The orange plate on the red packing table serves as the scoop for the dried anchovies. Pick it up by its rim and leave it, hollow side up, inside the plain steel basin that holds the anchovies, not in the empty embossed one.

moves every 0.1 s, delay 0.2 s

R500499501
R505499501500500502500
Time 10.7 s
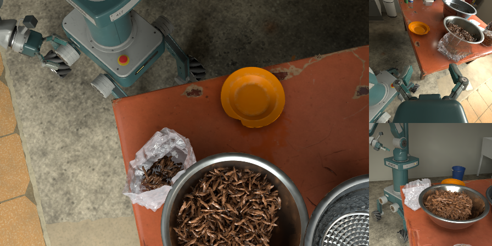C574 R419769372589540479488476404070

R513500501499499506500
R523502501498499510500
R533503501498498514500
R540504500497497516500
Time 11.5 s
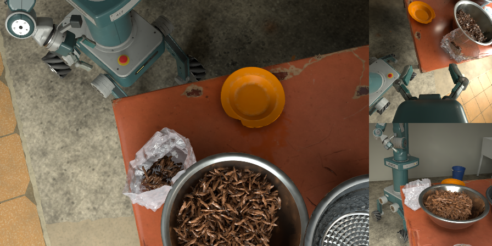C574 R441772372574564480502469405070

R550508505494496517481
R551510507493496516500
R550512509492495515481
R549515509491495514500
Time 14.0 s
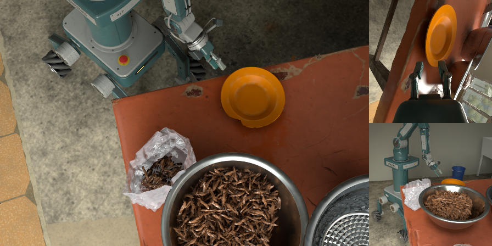C574 R526822388561565454552424461030

R498497500
R498497500
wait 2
R501507498499500498500
R504516495497500497500
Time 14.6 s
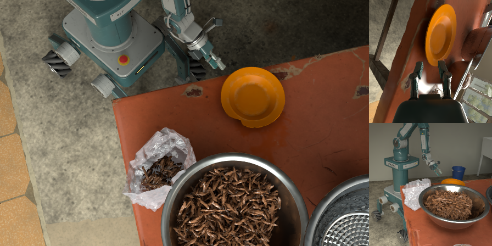C574 R525821388561565454552424461030

R508521491495500494500
R512522488494500492500
R515517487495500494500
R515510487497500496500
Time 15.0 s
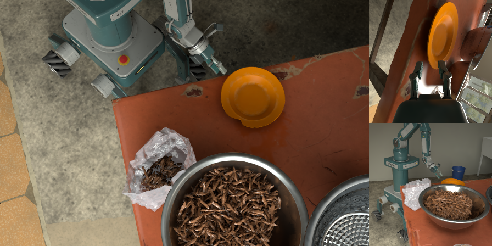C574 R528828385564560451548420464030

R513505489
R509501492
R504499497
hold
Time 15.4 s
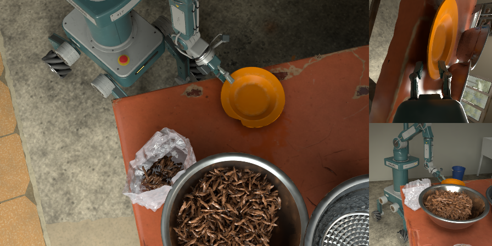C574 R535834380568553449542415468030

hold
R499498500500500500469
hold
hold
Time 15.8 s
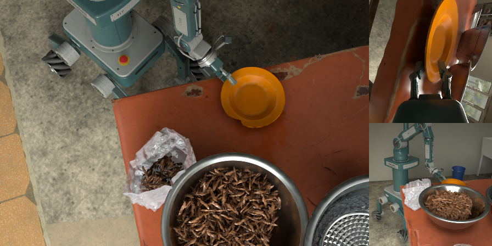C574 R536834379568553449542415468030

hold
hold
hold
hold
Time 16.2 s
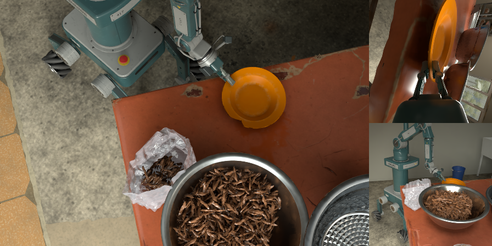C574 R536834379568552448542415469006

hold
R499491500
R498481499
R497470497
R497461494501501501500
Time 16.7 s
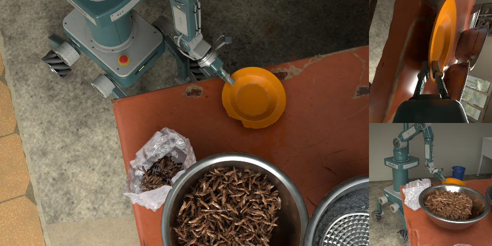C574 R536832379568551448541414469005

R498454489501502500500
R498455487500503500500
R498464488
R498476490500502500500
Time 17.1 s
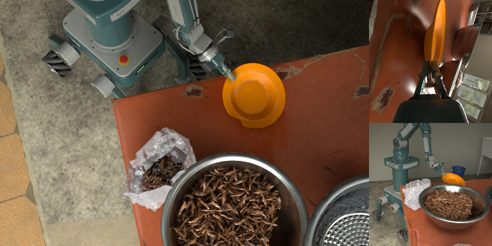C574 R535817376567553448542415467002

R498487494
hold
R499498500499500499500
hold
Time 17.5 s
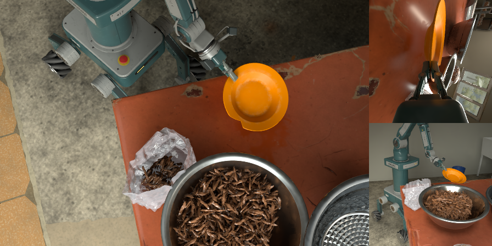C574 R535806372565554446542416466002

R499499501
R499497500
R498490494500501500500
R497481487500502500500
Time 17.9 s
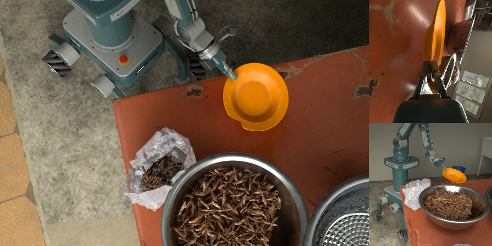C574 R535806372565553446541415467002

R496472478500504499500
R495466469500506499500
R493467462500506500500
R493470458500507500500
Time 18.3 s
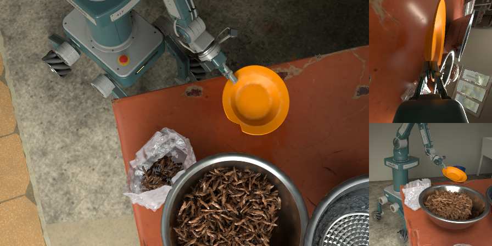C574 R534799366564553444540415465002

R493476454500507500500
R492482452499507500500
R492488451499507499500
R492492451500507499500
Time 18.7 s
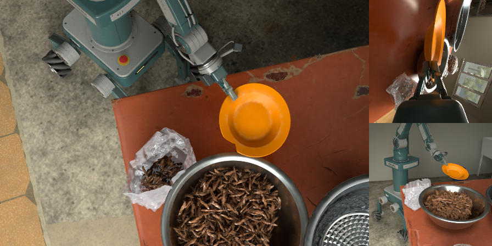C574 R532787348557554438536416461002

R491497450500507500500
R492501450501507501500
R492506450501506501500
R492509451501505501500
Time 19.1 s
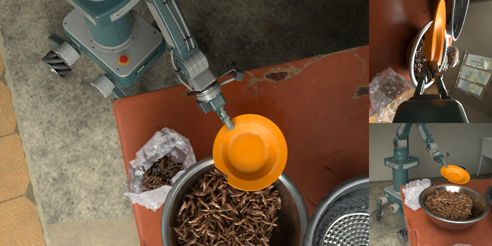C574 R529784326550553432532416457002

R492513453502505501500
R493518454502505501500
R493523457502504501500
R493527461502504501500
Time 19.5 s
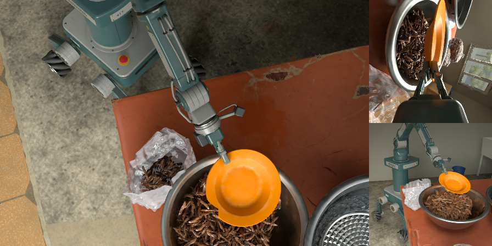C574 R526788304543557430530418452002

R495528470501503500500
R496528479500502500500
R498525487500501500500
R499522493
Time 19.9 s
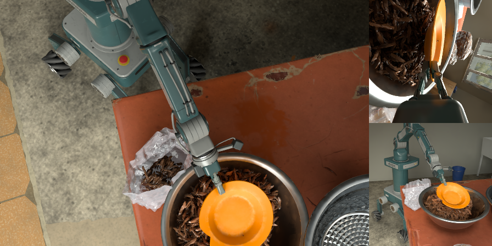C574 R523800286538560430528420447002

R499517498
R498512500
R499507501501500501500
hold
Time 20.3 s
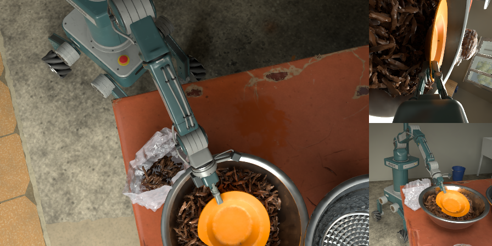C574 R523810282538559429527419448002

hold
hold
R499501502502500501524
hold
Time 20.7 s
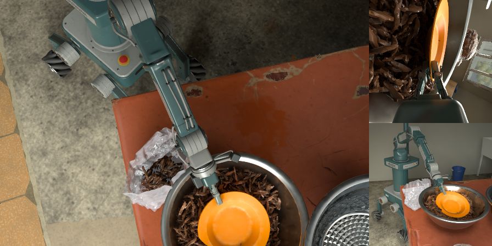C574 R523812282538559428528419448003

hold
hold
R499497502
R496494508503500501500
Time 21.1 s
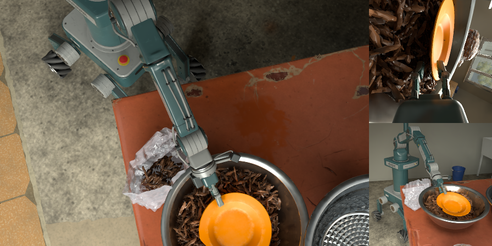C574 R523812282537560429528420447029

R492490515506500503500
R488480522509500505500
R485469527512500506527
R485458528512500506500
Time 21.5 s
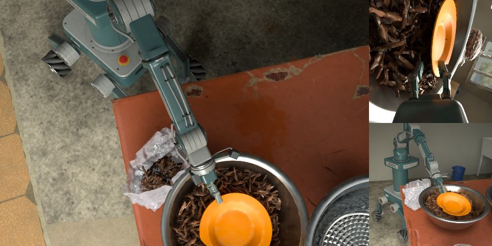C574 R521810285536564432530423443030

R486453526511500506538
R488456522508500504500
R491462518505500503500
R493471513503500502500
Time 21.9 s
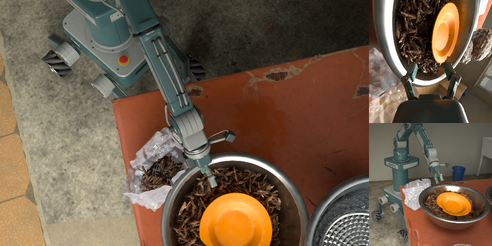C574 R515794297529577444536437432061

R496480508
R498490504
hold
hold
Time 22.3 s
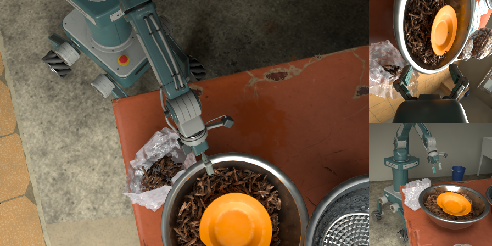C574 R512782302527581448538441429070

hold
hold
hold
R500498501
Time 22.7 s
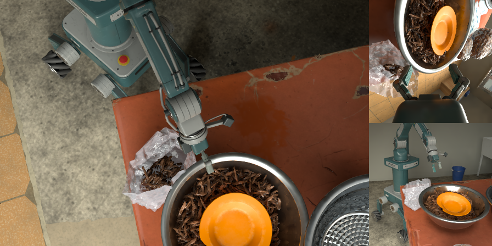C574 R512781303527581448538441429070

hold
hold
hold
hold
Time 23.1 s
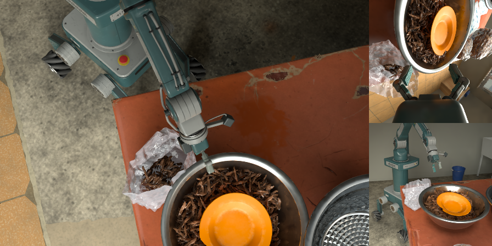C574 R512781303527581448538441429070

done
